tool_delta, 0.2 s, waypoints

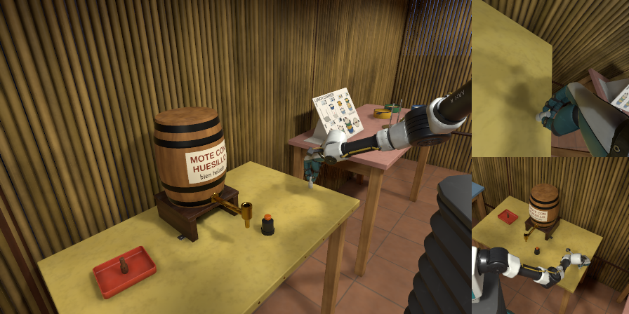R 298 570 1054, 0 100 0, -43 0 90, 3, tips 16 31 124, 24 53 126, 6 46 124, -10 40 61, -21 40 55. Base. Camera 621, -2 40 92, 100 5 0

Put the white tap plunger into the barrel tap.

R500500499500500499497t500510497i498493497m499498499r500500498l500500499 B500500500
